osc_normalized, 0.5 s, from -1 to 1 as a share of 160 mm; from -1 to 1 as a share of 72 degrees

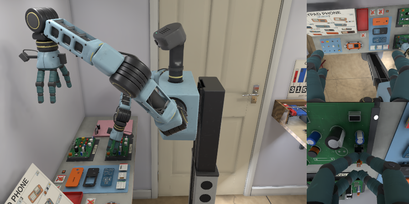R 390 -79 43, 35 5 -94, -9 100 3, 0, tips 18 -5 131, 19 10 131, -19 6 131, -19 -6 131. L 454 296 534, 0 0 -100, 0 -100 0, 112, tips 19 66 131, 19 -66 131, -19 -66 131, -19 66 131. Base. Camera 103 998 813, 4 -91 -41, -100 -5 0

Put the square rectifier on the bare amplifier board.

[0.000, 0.001, -0.034, 0.003, -0.001, -0.002, 1.00, 0.000, 0.000, 0.000, 0.000, 0.000, 0.000, 0.000, 0.000, 0.000, 0.000, 0.000, 0.000, 0.000, 0.000, 0.000, 0.000, 0.000, 0.000, -1.00, 0.000, 0.000, 0.000, 0.000, 0.000, 0.000, 0.000, 0.000, 0.000, 0.000, 0.000, 0.000, 0.000, 0.000, 0.000]
